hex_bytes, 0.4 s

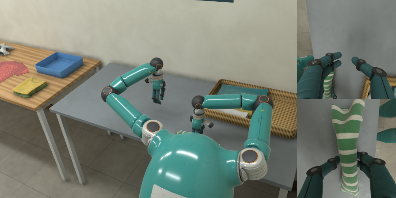R 164 1108 1215, -1 100 0, -54 0 -84, 26, tips 0 -21 146, 12 21 147, -12 22 147. L -29 990 1437, 0 100 1, 49 -1 87, 24, tips 0 21 146, 12 -20 146, -12 -20 147. Base. Camera 1153, -5 56 82, 100 10 0

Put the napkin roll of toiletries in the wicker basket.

80680275E800800800EAA800800800800800800800800800800800800800800800CE3800800800800800800800800800800800800
